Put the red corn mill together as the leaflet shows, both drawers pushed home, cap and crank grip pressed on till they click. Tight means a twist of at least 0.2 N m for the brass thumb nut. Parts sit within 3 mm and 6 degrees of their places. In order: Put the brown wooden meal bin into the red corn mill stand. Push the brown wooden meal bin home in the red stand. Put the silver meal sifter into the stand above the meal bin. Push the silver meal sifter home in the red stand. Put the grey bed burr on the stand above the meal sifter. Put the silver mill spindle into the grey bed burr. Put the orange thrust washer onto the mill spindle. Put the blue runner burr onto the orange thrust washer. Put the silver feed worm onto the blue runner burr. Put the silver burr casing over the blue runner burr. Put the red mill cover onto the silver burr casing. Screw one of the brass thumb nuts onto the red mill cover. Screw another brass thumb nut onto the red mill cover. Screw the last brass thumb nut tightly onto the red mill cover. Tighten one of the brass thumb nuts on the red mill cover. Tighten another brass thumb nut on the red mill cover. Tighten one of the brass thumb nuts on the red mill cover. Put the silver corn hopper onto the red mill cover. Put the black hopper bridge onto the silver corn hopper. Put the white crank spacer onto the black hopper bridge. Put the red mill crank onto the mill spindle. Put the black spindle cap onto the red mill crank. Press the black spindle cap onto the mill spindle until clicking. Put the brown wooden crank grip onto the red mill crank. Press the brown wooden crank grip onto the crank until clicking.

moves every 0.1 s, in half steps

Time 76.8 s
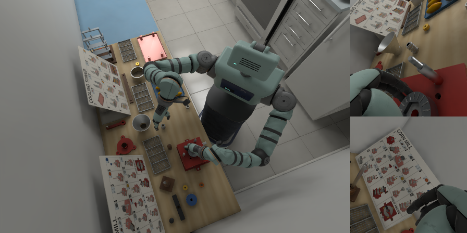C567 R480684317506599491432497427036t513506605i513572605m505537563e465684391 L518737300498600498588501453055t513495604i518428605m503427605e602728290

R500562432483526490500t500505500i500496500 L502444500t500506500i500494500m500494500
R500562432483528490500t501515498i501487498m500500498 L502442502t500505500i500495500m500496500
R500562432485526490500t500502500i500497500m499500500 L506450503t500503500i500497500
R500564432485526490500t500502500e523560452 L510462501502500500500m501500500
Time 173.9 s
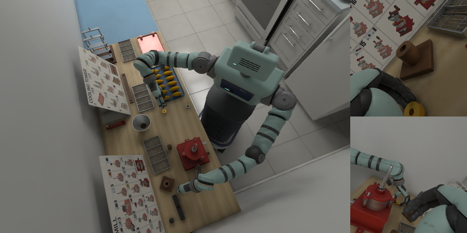C567 R480696354538591482511476404047t513510605i518569605m503569606e461712438 L505758254500600500594500534026t513480605i517441605m503442605e593722292

Lt500495500i500504500m500505500
Lt500495500i500504500m500505500
Lt500500499i500504500m500501499
Lt500497499i500501500m500502499
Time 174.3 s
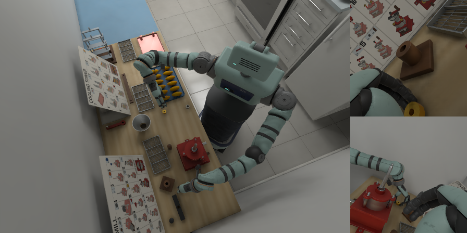C567 R480696354538591482511476404047t513510605i518569605m503569606e461712438 L505758254500600500594500534022t513479605i517445605m503445606e593722292

Lt500493498i500502499m500503499
Lt501488498i500504499m500504499
hold
hold
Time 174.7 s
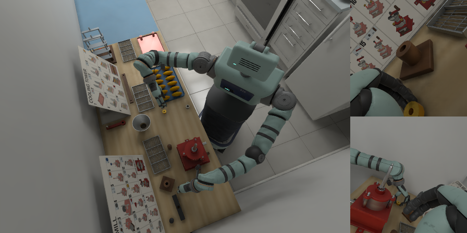C567 R480696354538591482511476404047t513510605i518569605m503569606e461712438 L505758254500600500594500534020t513477605i518445605m503445606e593722292

L504494500m501505498
L504482500500498500500i500505498
L506470503
L513468506500496500500
